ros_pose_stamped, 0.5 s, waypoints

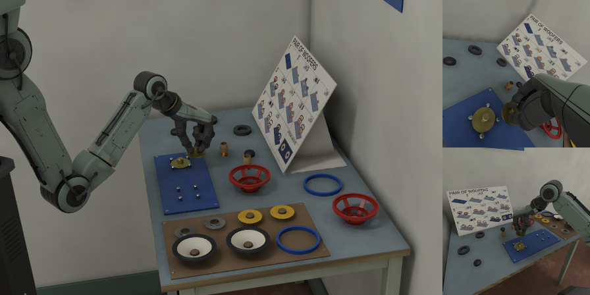R 556 -198 78, 1 0 -100, 82 -57 1, 8, tips 19 44 149, 31 70 150, 8 70 150, -14 52 68. Base. Camera -947 -1022 999, 79 39 -48, 42 -91 -5
pose: {position: {x: 0.5564, y: -0.1980, z: 0.0776}, orientation: {x: 0.887, y: 0.461, z: 0.004, w: 0.003}}
gripper: {position: 0.0078}
thumb: {thumb_x: 0.0191, thumb_y: 0.0436, thumb_z: 0.1486}
index: {index_x: 0.0308, index_y: 0.0704, index_z: 0.1504}
middle: {middle_x: 0.0081, middle_y: 0.0705, middle_z: 0.1495}
ring: {ring_x: -0.0135, ring_y: 0.0515, ring_z: 0.0678}
base: {forward: 0.0000, left: 0.0000, turn_left: 0.000}

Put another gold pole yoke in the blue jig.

pose: {position: {x: 0.4390, y: -0.2300, z: 0.0776}, orientation: {x: 0.947, y: 0.323, z: -0.001, w: 0.001}}
gripper: {position: 0.0000}
thumb: {thumb_x: 0.0210, thumb_y: 0.0567, thumb_z: 0.1440}
index: {index_x: 0.0292, index_y: 0.0628, index_z: 0.1480}
middle: {middle_x: 0.0079, middle_y: 0.0652, middle_z: 0.1474}
ring: {ring_x: -0.0135, ring_y: 0.0507, ring_z: 0.0683}
base: {forward: -0.0002, left: 0.0000, turn_left: 0.000}
